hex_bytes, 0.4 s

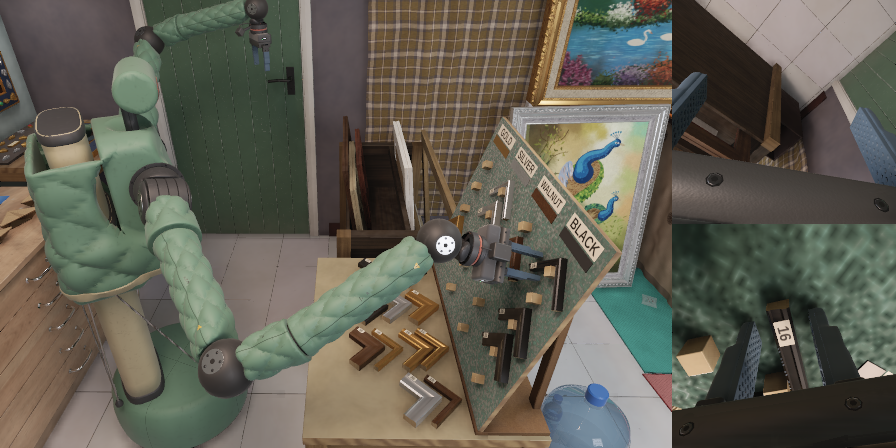R 398 579 749, 96 29 -2, 22 -68 70, 38. L -302 449 1905, 0 100 0, -47 0 88, 110. Base. Camera 1689, 0 54 84, 100 1 0

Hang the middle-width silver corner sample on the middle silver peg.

8E87D06208E88E17F7A7E800800800800800800000800800800
